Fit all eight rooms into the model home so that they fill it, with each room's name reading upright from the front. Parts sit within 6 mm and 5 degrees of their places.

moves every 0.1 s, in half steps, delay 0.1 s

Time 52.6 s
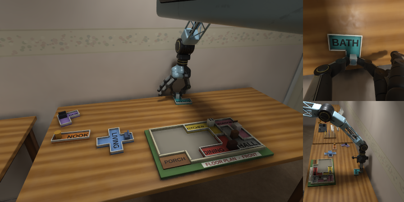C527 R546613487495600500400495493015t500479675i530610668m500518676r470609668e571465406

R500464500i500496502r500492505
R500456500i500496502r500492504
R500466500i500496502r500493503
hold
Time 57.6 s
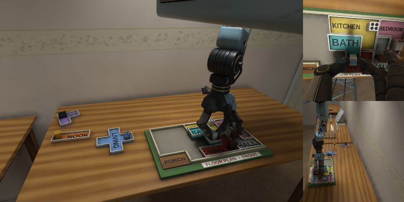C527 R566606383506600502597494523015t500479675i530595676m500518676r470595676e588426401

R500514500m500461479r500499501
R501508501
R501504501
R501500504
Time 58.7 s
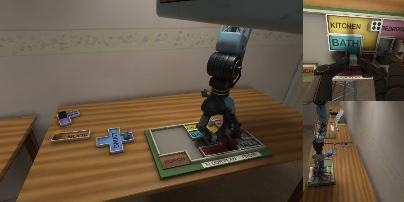C527 R566609383506600502597494523015t500479675i530595676m500517676r470594677e589429402

Rm500501500
hold
Rt500500499m500500499
Rt500499500
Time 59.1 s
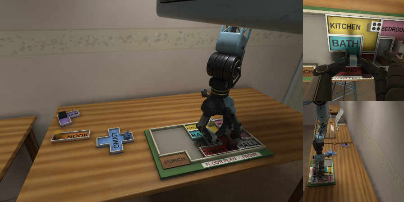C527 R566609384506600502597494523020t500477675i530595676m500520677r470594677e589430402

Rt500495500i500502499m500504500r500502499
R500496500t500489501i500516492m500511501r500516492
R500480500t500488501i500520488m500513501r500517491
R496458501t500492501i500521486m500509501r500517490
R470434503i500512491r500514490
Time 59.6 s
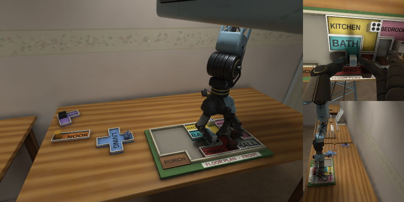C527 R567608384506600502597494523035t500469675i530608670m500528678r470606671e588428402

R439426507497500500500t500499500i500510492r500513490
R409444510496500496500i500507494r500510491e386438490
R392472512495500494500i500505496r500506494e388470496
R386490512493500493500i500505496e406498501
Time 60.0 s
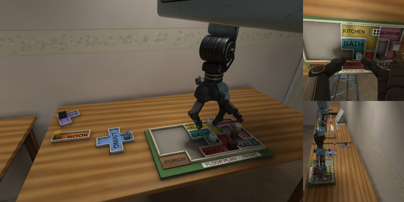C527 R557595385507600502597493523043t500466676i530618663m500532678r470621660e575414399

R389496512492500494500i500508492r500502498e433510504
R389500509492498494500i500505495r500501500e467526508
R382502510490500492500e466536510
R371500512492500491500e447538507
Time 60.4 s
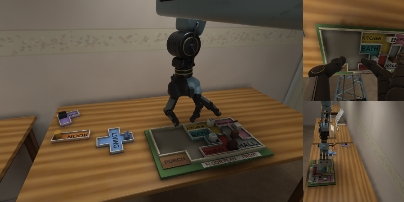C527 R534594387512599497597489524043t500466676i530623658m500532678r470624657e561416400

R358498513491500490500
R355500513491500490500
R359504515490500492500
R363510513492500494500r500500499
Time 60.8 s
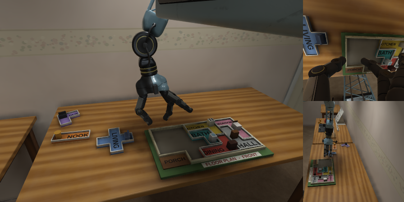C527 R507594390519598491596483524043t500466676i530624657m500532678r470624657e549425401

R382522510
R408536508497500497500r500501499
R446542506
R473538503
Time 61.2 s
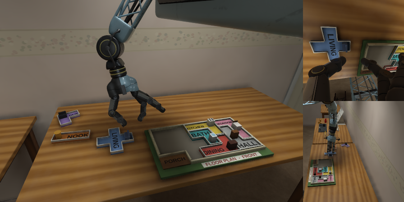C527 R484598392523596487595481525043t500466676i530624657m500532678r470624657e535438401

R493528501
R500518500
R501510501
R501504501500500500500
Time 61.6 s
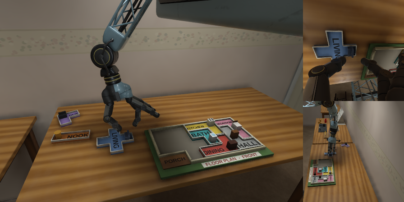C527 R480604392523596487595481525043t500466676i530624657m500532678r470625657e532444401

hold
hold
hold
R499518501t500502500m500497500
R496536504t500506500m500494500
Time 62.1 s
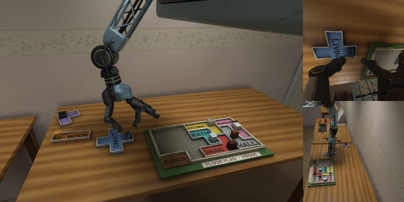C527 R480605393523596487595481525043t500466676i530624657m500532678r470625657e532445401

R497544503500502500500t500509500m500491500
R499540501t500512500m500489500
R501530499t500512500m500488500
R500520500t500503499i500500501m500495498r500499501
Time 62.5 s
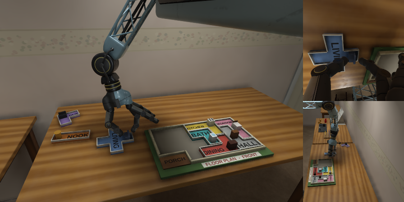C527 R480612393523596486595480525028t500473676i530624657m500524678r470625657e530452401

Rt500511496i500496503m500482493r500494505
R500502500t500520490i500493506m500468483r500493506
Rt500527486i500493506m500460477r500493506
Rt500527487i500492506r500492506
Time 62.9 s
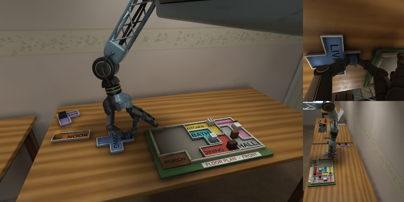C527 R480615393523596486595481525014t500479675i530621660m500517676r470621660e530454401

R500500500t500527487i500492506m500460477r500492506
Ri500492506r500492506
Ri500492505r500492505
R500498500i500492505r500492505
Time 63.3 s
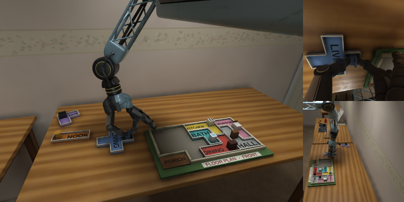C527 R480615393523596486595481525013t500480674i530612667m500516676r470612667e530454401

R500490500i500492505r500492505
R500480500i500492505r500492504
R500466500i500492504m500461478r500494503
R500458500e504460499
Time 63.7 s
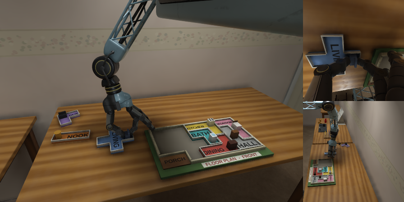C527 R480613393523596486595481525013t500480674i530603673m500516676r470603673e530452401

R500468500r500496502
R500484500i500497501r500496502
hold
hold
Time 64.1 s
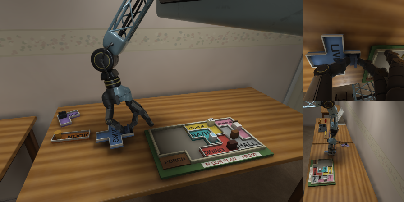C527 R480608393523596487595481525013t500480674i530597675m500516676r470597675e531447401

R504474499499498501500
R513450499499494501500
R540436499500478500500
R568442495500462500500
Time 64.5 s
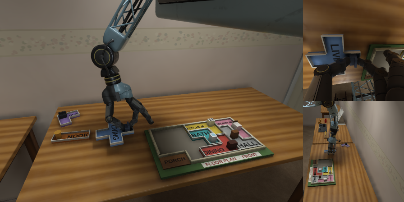C527 R480603393523596487595481526013t500480674i530595676m500516676r470596676e533443401

R585460493499444501500
R591478493499434501500
R588492493499428501500
R584496494500428500500
